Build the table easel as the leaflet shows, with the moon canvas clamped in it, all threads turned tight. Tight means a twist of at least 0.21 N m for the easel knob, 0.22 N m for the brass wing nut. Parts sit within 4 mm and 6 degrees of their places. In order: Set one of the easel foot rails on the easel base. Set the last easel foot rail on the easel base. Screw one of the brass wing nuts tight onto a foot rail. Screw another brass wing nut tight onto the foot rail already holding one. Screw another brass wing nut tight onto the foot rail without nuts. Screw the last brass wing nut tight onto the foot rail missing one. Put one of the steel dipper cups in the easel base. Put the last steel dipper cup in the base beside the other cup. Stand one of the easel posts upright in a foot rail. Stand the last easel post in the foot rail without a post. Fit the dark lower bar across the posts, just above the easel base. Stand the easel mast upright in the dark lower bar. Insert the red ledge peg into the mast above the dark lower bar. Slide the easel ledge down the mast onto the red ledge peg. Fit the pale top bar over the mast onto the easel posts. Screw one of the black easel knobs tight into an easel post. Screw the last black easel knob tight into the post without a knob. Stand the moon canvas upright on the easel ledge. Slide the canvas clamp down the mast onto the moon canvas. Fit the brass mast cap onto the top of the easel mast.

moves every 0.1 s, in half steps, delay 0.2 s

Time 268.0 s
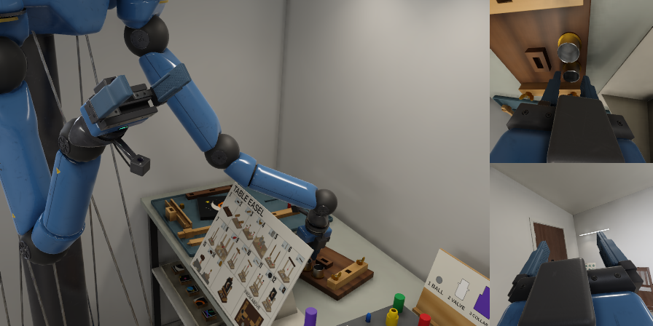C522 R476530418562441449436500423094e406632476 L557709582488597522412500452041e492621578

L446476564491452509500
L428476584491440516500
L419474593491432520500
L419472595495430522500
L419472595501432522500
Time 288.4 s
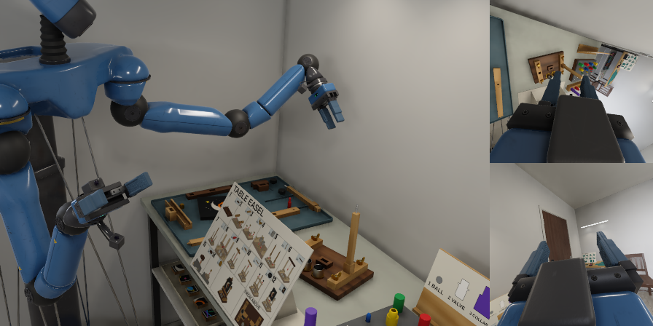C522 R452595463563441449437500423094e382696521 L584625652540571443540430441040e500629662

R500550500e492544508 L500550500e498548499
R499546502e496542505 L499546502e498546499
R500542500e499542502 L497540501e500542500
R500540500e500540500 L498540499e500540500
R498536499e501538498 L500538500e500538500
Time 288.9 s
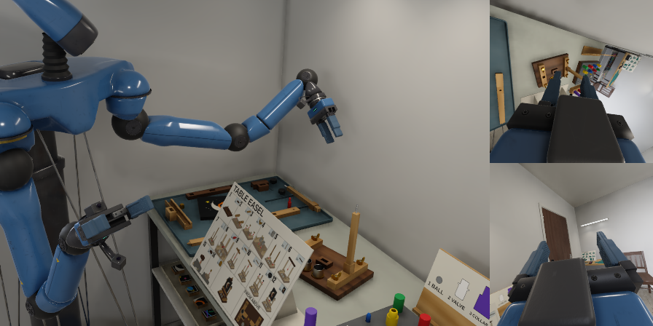C522 R452608464563441449437500423094e380708522 L584638652540571443540430441040e500642662

R498536499e503538499 L500536500e500536500
R500538500e500540500 L500536500e500538500
R500538500e500540500 L500538500e500538500
R500540500e499540502 L500540500e500540500
R500540500e500540500 L500538500e500540500
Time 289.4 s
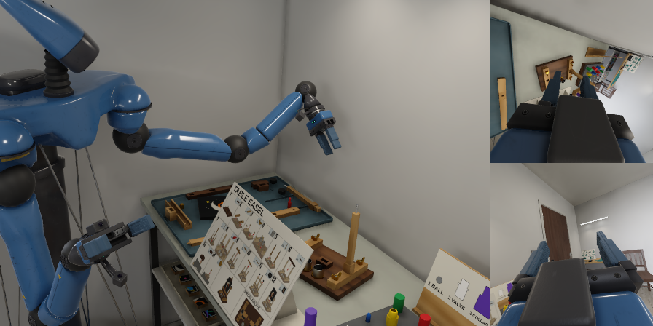C522 R452619463563441449437500423094e381718522 L584649652540571442540430441040e500653662

R500540500e500540500 L498540499e500542500
R500538500e501540498 L498538499e500540500
R498538499e500540500 L500538500e500540500
R498540499e500540500 L500538500e500538500
R500540500e500540500 L500540500e500540500
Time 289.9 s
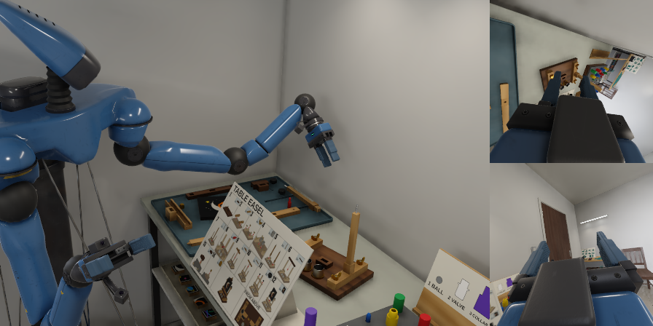C522 R452630463563441449437500423094e381730522 L584660652540571443540430441040e500664662

R500538500e503540499 L500538500e500540500
R500538500e501540498 L500538500e500540500
R499540502e499540502 L500540500e500542500
R499540502e499540502 L500540500e500540500
R500538500e501540498 L500538500e500540500
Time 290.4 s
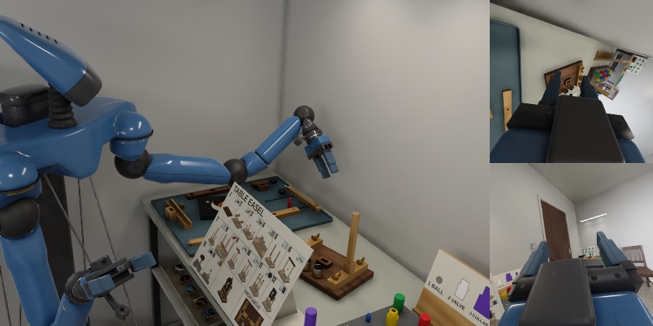C522 R452641463563441449437500423094e381741522 L584671652540571443540430441040e500675662

R500536500e504540495 L498534499e500538500
R498530499e510538491 L498528499e502534501
R498520499e508528492 L500520500e502524501
R500508500e503512497 L499510502
hold
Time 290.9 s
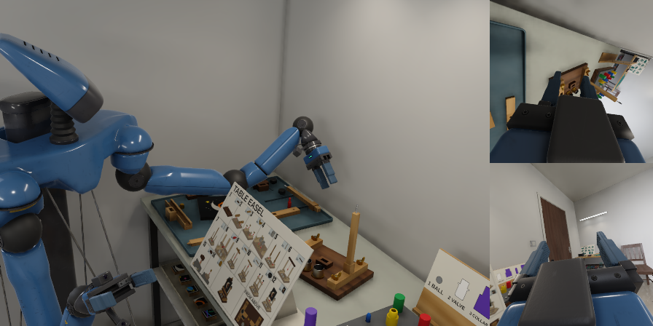C522 R452650463563441449437500423094e382752521 L584680652540571443540430441040e500685662

hold
L500502500
hold
hold
L497506507497492507500
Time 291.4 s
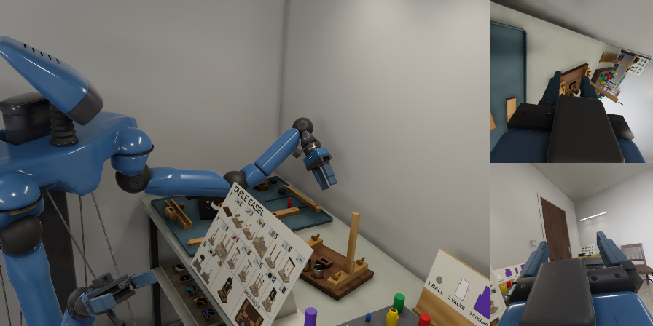C522 R452651463563441449437500423094e382753520 L584682652540571442540430441040e500687662

L496512520491484516500
L493524536483470529500
L490534552477454542500
L488544562473442551500
L486548570470436557500
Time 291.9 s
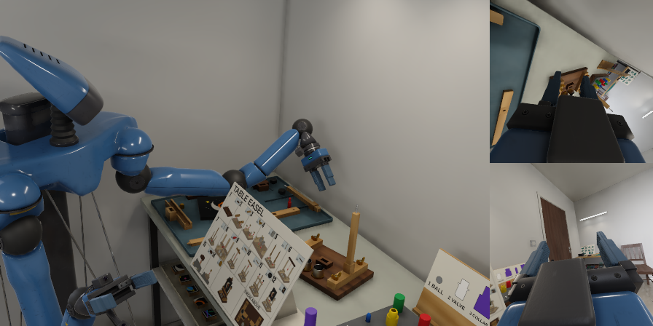C522 R452651463563441449437500423094e382753520 L583686658538573442561434457040e500687664

L485548572471434560500
L486546570472434558500
L489544565475438552500
L490540557479446548500
L491532540487462534500
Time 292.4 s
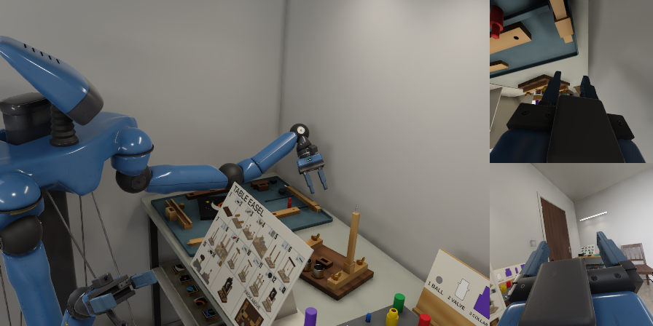C522 R452651464563441449437500423094e382753520 L579699677532576443595475521040e496684672

R498500499 L494528524494478519500
L497524512496490509500
L501518503
hold
hold
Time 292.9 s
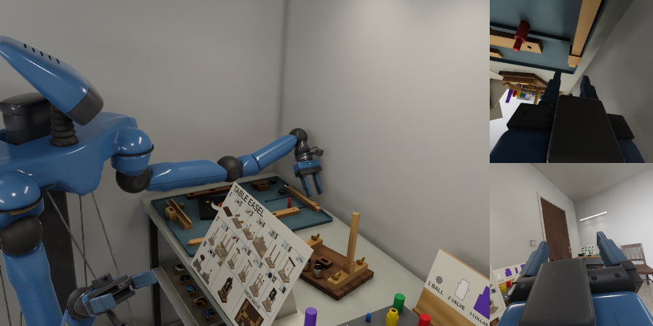C522 R452651463563441449437500423094e382753520 L578707685529577443589500546040e495678677

L498500499
hold
hold
hold
L500506500
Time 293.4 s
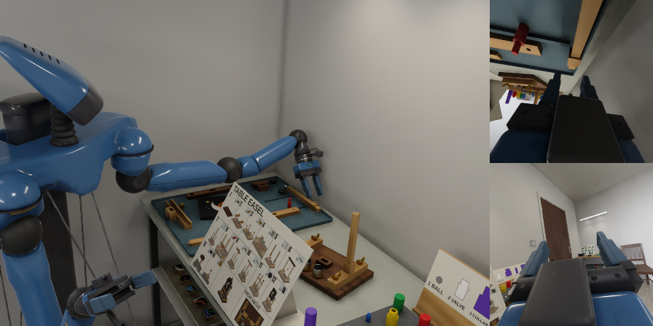C522 R452651463563441449437500423094e382753520 L578708685529577443589500546040e494680677

L500514500502498501500
L499528502
L497536501
L497532501
L499520502
L499508502
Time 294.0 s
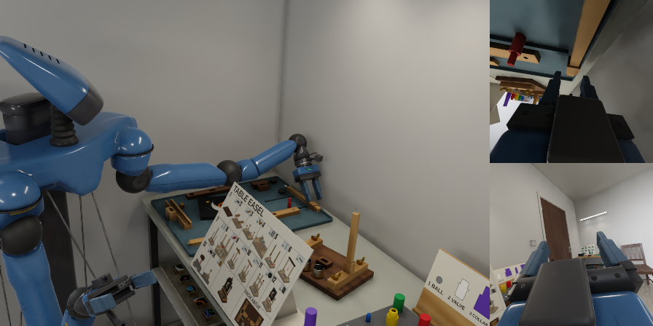C522 R452651463563441449437500423094e382753520 L577714685529578444589500546040e494683676

hold
hold
hold
L500500500500500500460
hold
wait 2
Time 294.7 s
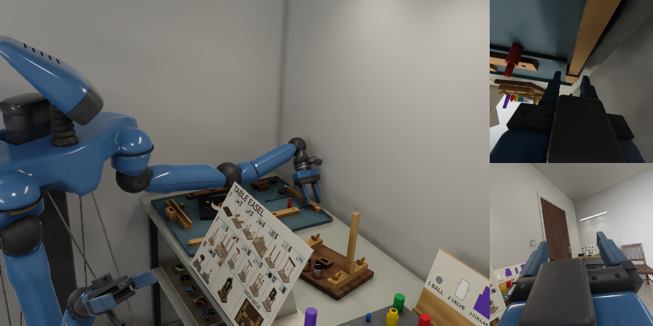C522 R452651463563441449437500423094e382753520 L577716685529578444589500546040e494685676

hold
hold
L498498499
L498490499
L500482500
L500468500
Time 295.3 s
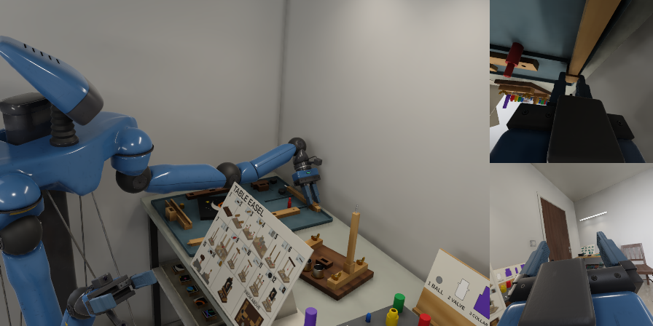C522 R452651463563441449437500423094e382753520 L577716685529578444589500546023e494685676

L500460500
L500466500
L500480500
L500490500
hold
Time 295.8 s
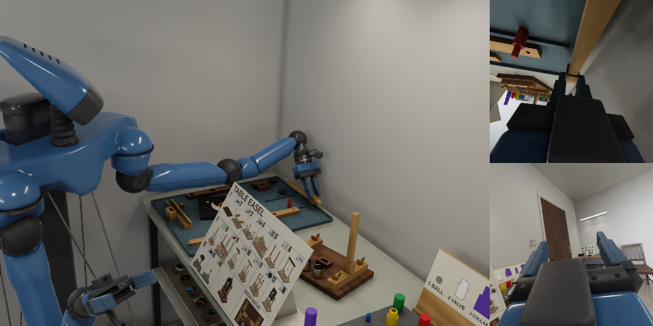C522 R452651463563441449437500423094e382753520 L577709685529578444589500546023e494681676

hold
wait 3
L497500501
hold
hold
L500498500
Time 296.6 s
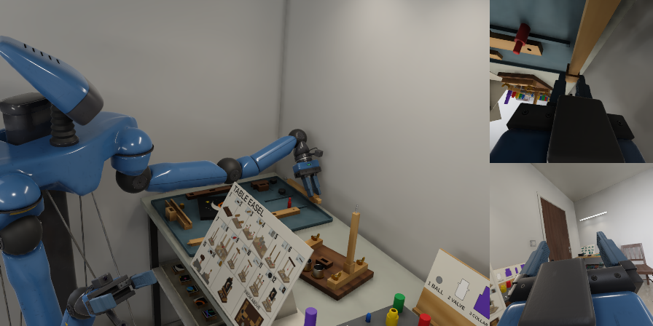C522 R452651463563441449437500423094e382753520 L577708685529578444589500546023e494681677

hold
R500498500 L500496500
R500492500e500492500 L500490500e500492500
R500482500e499482502 L500480500e500482500
R498472499e497470501 L500472500e500472500
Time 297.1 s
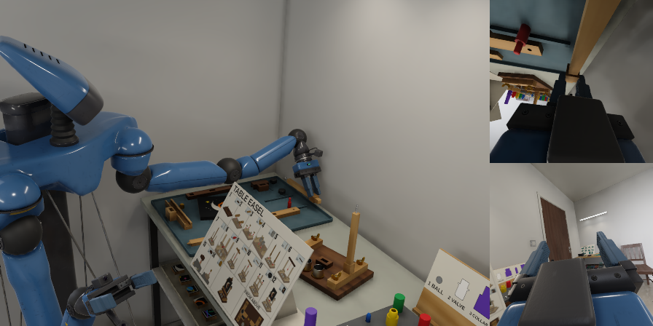C522 R452651463563441449437500423094e382753520 L577707685529578444589500546023e494680677

R498464499e499464502 L498464499e500464500
R498456499e503458497 L498456499e500460500
R500448500e510456493 L500448500e500454500
R500450500e507456494 L500450500e500454500
R499458502e500458500 L500456500e500458500
